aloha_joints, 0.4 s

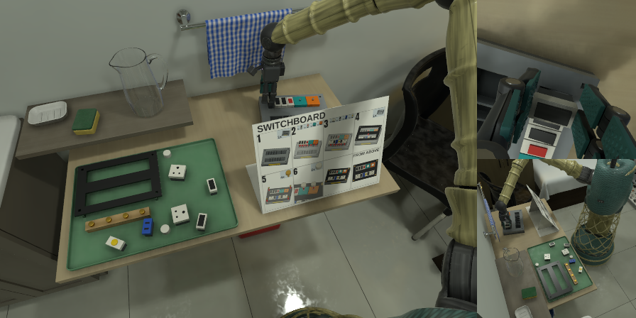R joints 141 47 -2 87 -43 -52 -42, 710 -656 96, -1 1 -100, 60 -80 -1, 46. Torso joints 561. Base. Camera 367 64 800, 31 -47 -82, -83 -55 0
[2.466, 0.812, -0.039, 1.519, -0.750, -0.912, -0.737, 0.41, 0.561, 0.000, 0.000, 0.000]

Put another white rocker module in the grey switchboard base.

[2.456, 0.815, -0.040, 1.518, -0.751, -0.900, -0.737, 0.30, 0.562, 0.000, 0.000, 0.000]
